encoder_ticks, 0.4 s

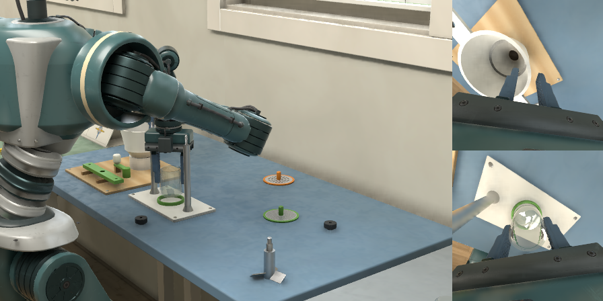R joints 61 16 -79 103 -116 98 -128, 376 -5 69, 0 -1 -100, 50 -86 1, 55. L joints 93 28 -108 71 -86 84 -109, 549 213 114, -7 14 -99, 48 -86 -16, 32. Torso joints 393. Base. Camera -858 -1261 658, 72 63 -28, 65 -76 -1
2747,2232,1146,3218,723,3166,591,55,3101,2371,822,2853,1075,2998,805,32,393,0,0,2048

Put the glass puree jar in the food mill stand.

2739,2237,1142,3224,715,3154,593,50,3101,2371,822,2854,1075,2998,805,32,393,0,0,2048
